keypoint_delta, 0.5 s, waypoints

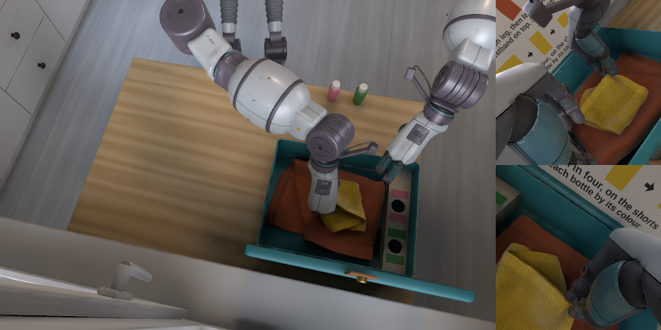R 157 1005 309, 6 97 24, -20 25 -95, 0, tips 20 50 154, 31 63 155, 8 58 153. L 328 932 380, 0 100 0, 60 0 80, 43, tips 21 -26 153, 30 -90 154, 6 -90 154. Camera 1873, -4 93 37, 100 4 0

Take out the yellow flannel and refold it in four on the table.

R485500506528500487529499487t506537483i497475488m499492495 L493515426477490536502503546t500490499i500506500m500504500
